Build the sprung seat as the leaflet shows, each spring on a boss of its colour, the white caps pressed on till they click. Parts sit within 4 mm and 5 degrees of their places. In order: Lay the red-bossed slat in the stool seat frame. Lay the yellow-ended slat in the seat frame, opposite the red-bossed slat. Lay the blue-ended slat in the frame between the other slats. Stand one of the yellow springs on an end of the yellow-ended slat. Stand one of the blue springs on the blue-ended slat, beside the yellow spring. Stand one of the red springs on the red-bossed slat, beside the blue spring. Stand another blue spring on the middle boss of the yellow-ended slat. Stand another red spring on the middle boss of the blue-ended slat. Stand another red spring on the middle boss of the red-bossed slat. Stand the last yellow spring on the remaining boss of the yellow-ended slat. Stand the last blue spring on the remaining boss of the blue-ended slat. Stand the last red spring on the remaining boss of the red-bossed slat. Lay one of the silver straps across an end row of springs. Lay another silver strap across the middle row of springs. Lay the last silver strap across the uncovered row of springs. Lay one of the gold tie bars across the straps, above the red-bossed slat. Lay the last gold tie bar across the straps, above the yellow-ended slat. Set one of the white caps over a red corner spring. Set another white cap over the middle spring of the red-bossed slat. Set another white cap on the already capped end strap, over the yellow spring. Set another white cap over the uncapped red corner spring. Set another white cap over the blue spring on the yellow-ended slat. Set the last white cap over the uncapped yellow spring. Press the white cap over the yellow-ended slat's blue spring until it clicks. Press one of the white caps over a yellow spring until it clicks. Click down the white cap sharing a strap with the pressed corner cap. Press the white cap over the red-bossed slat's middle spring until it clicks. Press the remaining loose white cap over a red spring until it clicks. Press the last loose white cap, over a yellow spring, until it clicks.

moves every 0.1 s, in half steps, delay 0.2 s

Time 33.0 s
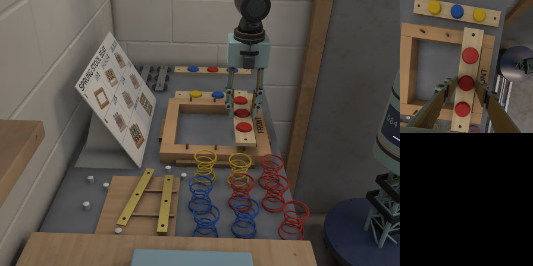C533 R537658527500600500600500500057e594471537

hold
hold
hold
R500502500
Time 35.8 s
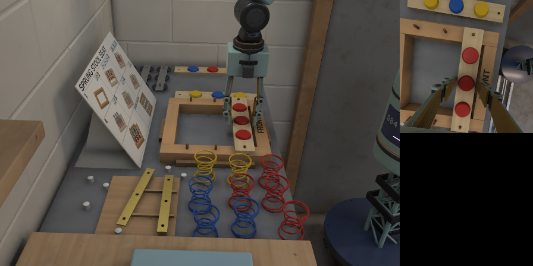C533 R537663527500600500600500500068e592473536

R491444533500482500500
R489462538500470500500
R487478544500464500500
R486484548502462499500
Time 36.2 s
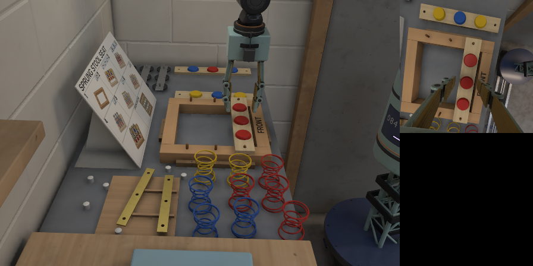C533 R535651533499600500599501512072e599466542

R485486551502462499500
R485490551502462499500
R486494554502462499500
R484498555502460499500
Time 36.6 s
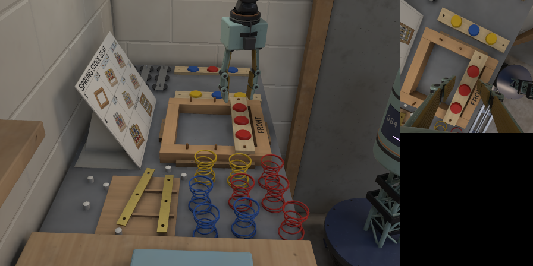C533 R532648543500600499592500539072e599466548

R484502553502460499500
R486502552503462501500
R486506554501462502500
R486508554501462502500
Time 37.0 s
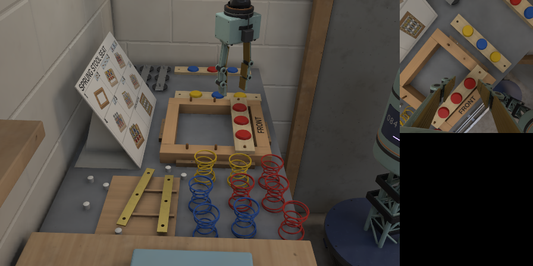C533 R530647553501600499579500561072e598467555

R484510553503460501500
R486510552503460501500
R486510552502462499500
R486510554502462499500
